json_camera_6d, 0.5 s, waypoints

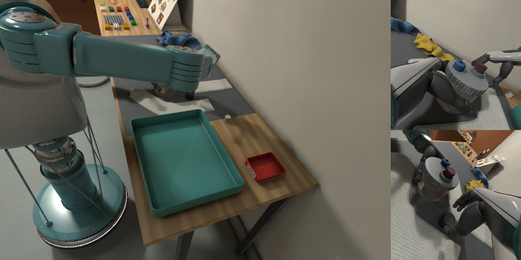R -26 -189 963, -12 70 70, -32 -69 64, 54, tips 15 12 124, 22 81 125, 4 81 126. L -136 -210 983, 77 64 1, -47 58 -66, 86, tips 16 6 125, 22 -94 125, 5 -96 125. Base. Camera 600, 11 -70 -70
{"right": {"position": [-0.026, -0.189, 0.963], "rotation": [-0.940, 0.151, -0.307, -0.322, -0.695, 0.643], "gripper": 0.054, "thumb": [0.015, 0.012, 0.124], "index": [0.022, 0.081, 0.125], "middle": [0.004, 0.081, 0.126]}, "left": {"position": [-0.136, -0.210, 0.983], "rotation": [0.433, -0.500, -0.750, -0.474, 0.582, -0.661], "gripper": 0.086, "thumb": [0.016, 0.006, 0.125], "index": [0.022, -0.094, 0.125], "middle": [0.005, -0.096, 0.125]}, "base": [0.000, 0.000, 0.000]}

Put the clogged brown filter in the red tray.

{"right": {"position": [-0.078, -0.260, 0.905], "rotation": [-0.968, -0.236, 0.082, 0.222, -0.666, 0.712], "gripper": 0.054, "thumb": [0.015, 0.012, 0.124], "index": [0.022, 0.081, 0.125], "middle": [0.004, 0.081, 0.126]}, "left": {"position": [-0.136, -0.210, 0.984], "rotation": [0.431, -0.497, -0.753, -0.474, 0.585, -0.658], "gripper": 0.071, "thumb": [0.014, -0.028, 0.127], "index": [0.020, -0.067, 0.124], "middle": [0.005, -0.080, 0.124]}, "base": [0.000, 0.000, 0.000]}
